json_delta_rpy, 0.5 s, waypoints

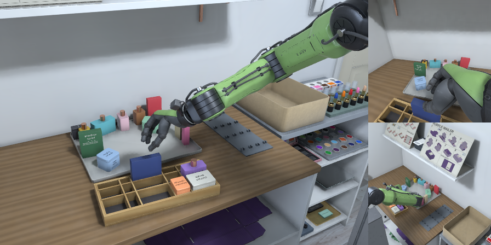R 419 -481 151, 55 -4 -83, 1 -100 6, 27, tips 13 27 124, 21 69 125, 4 68 126, -10 40 66. Base. Camera 673 294 662, -37 -79 -48, -91 41 2

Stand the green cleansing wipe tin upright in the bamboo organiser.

{"arm": {"position": {"x": 0.1, "y": 0.0, "z": 0.3}, "thumb": {"thumb_x": 0.0, "thumb_y": 0.1, "thumb_z": 0.0}, "index": {"index_x": 0.0, "index_y": 0.1, "index_z": 0.0}, "middle": {"middle_x": 0.0, "middle_y": -0.1, "middle_z": 0.0}, "ring": {"ring_x": 0.0, "ring_y": 0.0, "ring_z": 0.1}}, "base": {"forward": 4.1, "left": -0.1, "turn_left": -2.1}}
